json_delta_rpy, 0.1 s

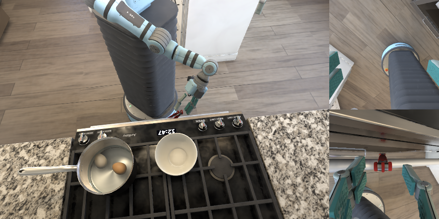R 482 -225 131, -12 -61 -79, -59 -59 55, 56. L 551 212 446, 0 0 -100, 0 -100 0, 120. Camera 702 -605 905, -32 36 -87, 78 63 -3

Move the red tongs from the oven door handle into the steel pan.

{"right": {"position": {"x": -1.1, "y": -4.0, "z": -5.2}}}
